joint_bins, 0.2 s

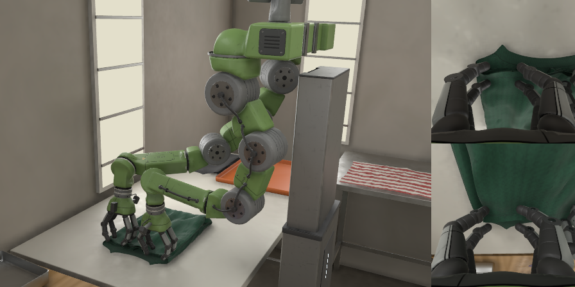R joints -36 27 14 46 159 96 6, 500 150 29, 0 18 -98, -100 0 0, 46, tips 18 -31 146, 18 31 147, -18 31 147, -18 -31 147. L joints -5 -35 40 90 146 116 -33, 342 152 25, 0 -8 -100, 100 0 0, 46, tips 18 31 146, 18 -31 146, -18 -31 146, -18 31 146. Torso joints 799. Base. Camera -366 1260 779, 40 -87 -28, -90 -43 3

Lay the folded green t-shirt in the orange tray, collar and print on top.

128 129 127 127 128 127 128 93 128 128 128 128 128 128 128 128 128 128 128 128 128 129 127 127 129 126 129 94 128 128 128 128 128 128 128 128 128 128 128 128 128 128 128 128
